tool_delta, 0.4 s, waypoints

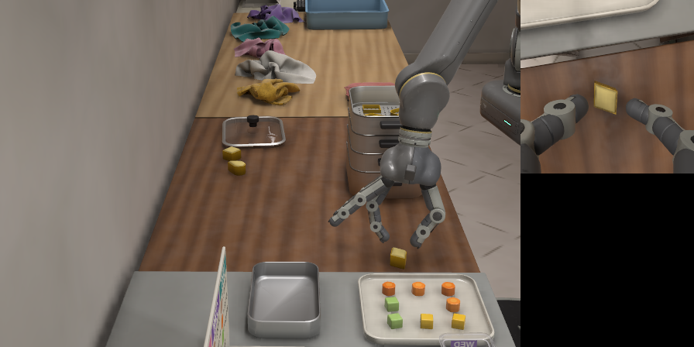R 253 722 1411, -13 97 -19, -96 -8 26, 38, tips 0 -32 176, 30 125 157, 0 30 178, -30 124 157. Base. Camera 788, -1 39 92, 100 2 0

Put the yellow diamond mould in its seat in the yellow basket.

R499500507499500501499t500501499i500500500m500500500r500499500 B500500500
